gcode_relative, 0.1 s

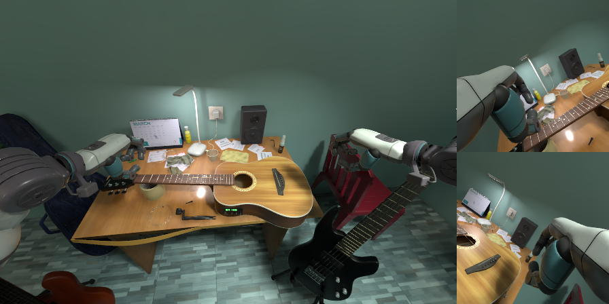R 594 -405 266, 39 19 -90, 87 24 43, 5, tips 24 40 133, 27 76 135, 9 54 93. L 624 229 275, 39 -20 -90, -87 23 -43, 5, tips 24 -40 134, 26 -76 136, 9 -54 93. Base. Head -6 40. Camera 225 -8 637, 76 -8 -64, -10 -99 0

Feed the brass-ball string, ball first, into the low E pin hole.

T1 G91 G1 X0.0 Y0.0 Z0.0 A0.0 B0.0 C0.0 S4.9
T2 G91 G1 X18.7 Y6.1 Z-8.8 A-0.9 B0.6 C2.0 S5.2
